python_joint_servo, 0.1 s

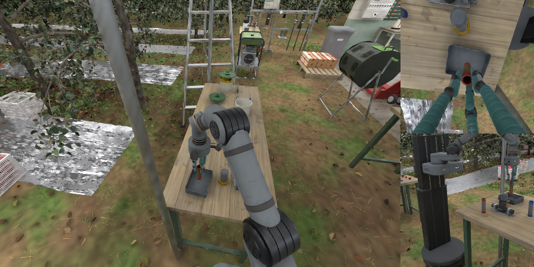R joints -17 -18 45 86 -15 56 -120, 560 295 139, 1 1 -100, -63 -77 -1, 26. Torso joints 825. Base. Camera 23 185 847, 74 15 -65, 19 -98 0
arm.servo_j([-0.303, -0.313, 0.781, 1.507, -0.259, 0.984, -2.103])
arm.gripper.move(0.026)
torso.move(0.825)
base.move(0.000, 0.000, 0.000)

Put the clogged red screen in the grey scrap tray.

arm.servo_j([-0.301, -0.315, 0.819, 1.512, -0.245, 0.934, -2.088])
arm.gripper.move(0.020)
